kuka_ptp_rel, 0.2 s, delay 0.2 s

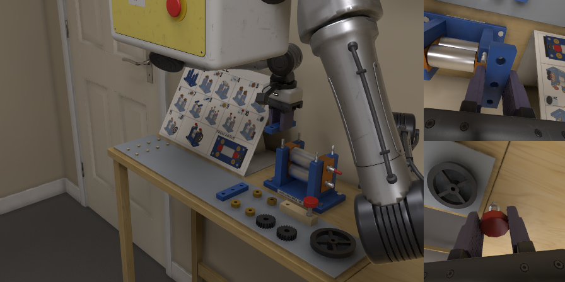R joints -14 33 -21 123 25 -96 4, 273 -261 138, 0 0 -100, 50 -87 0, 34. L joints 36 31 -69 112 44 -95 70, 377 101 191, 0 0 -100, 1 100 0, 26. Torso joints 625. Base. Camera -568 -680 668, 61 68 -40, 75 -67 1

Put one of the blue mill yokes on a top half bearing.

R: PTP_REL {A1 0.26, A2 -0.01, A3 0.05, A4 -0.14, A5 0.08, A6 -0.04, A7 -0.09}
R: GRIP(0.0)
L: PTP_REL {A1 -0.25, A2 -0.58, A3 -0.24, A4 -1.74, A5 -0.62, A6 1.13, A7 -0.74}
L: GRIP(0.0)
